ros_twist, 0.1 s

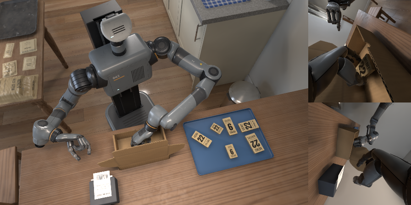R 379 -366 147, 94 3 -34, 2 99 15, 20, tips 17 22 124, 26 71 125, 6 44 75, -13 40 67. L 455 -110 51, 44 -14 -89, 17 98 -6, 33, tips 16 -13 123, 26 -79 125, 6 -45 64, -13 -42 57. Base. Camera 786 -188 1147, -43 21 -88, 48 87 -3

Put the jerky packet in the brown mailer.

right_twist: {linear: {x: 0.000, y: 0.000, z: 0.000}, angular: {x: 0.00, y: 0.00, z: 0.00}}
right_gripper: {position: 0.019}
right_thumb: {thumb_x: 0.000, thumb_y: 0.000, thumb_z: 0.000}
right_index: {index_x: 0.000, index_y: 0.000, index_z: 0.000}
right_middle: {middle_x: 0.000, middle_y: 0.000, middle_z: 0.000}
right_ring: {ring_x: 0.000, ring_y: 0.000, ring_z: 0.000}
left_twist: {linear: {x: -0.002, y: 0.005, z: -0.082}, angular: {x: 0.00, y: 0.00, z: 0.00}}
left_gripper: {position: 0.017}
left_thumb: {thumb_x: 0.000, thumb_y: 0.000, thumb_z: 0.000}
left_index: {index_x: 0.000, index_y: 0.000, index_z: 0.000}
left_middle: {middle_x: 0.000, middle_y: 0.000, middle_z: 0.000}
left_ring: {ring_x: 0.000, ring_y: 0.000, ring_z: 0.000}
cmd_vel: {linear: {x: 0.000, y: 0.000}, angular: {z: 0.00}}
